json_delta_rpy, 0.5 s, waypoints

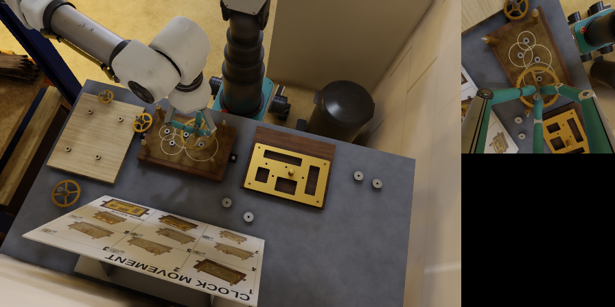R 457 18 119, 0 0 -100, -61 79 0, 8, tips 0 -11 199, 8 5 199, -9 5 199. Base. Camera 784 214 872, -36 -12 -93, -32 95 0

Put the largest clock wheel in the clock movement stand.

{"arm": {"position": {"x": -3.7, "y": 2.7, "z": -35.1}, "rotation": {"roll": 0.2, "pitch": -0.2, "yaw": 0.3}, "grip": 0.00, "thumb": {"thumb_x": 0.0, "thumb_y": 5.9, "thumb_z": -1.9}, "index": {"index_x": -7.0, "index_y": -4.0, "index_z": -3.0}, "middle": {"middle_x": 8.0, "middle_y": -5.0, "middle_z": -3.0}}, "base": {"forward": 0.1, "left": 0.0, "turn_left": 0.0}}
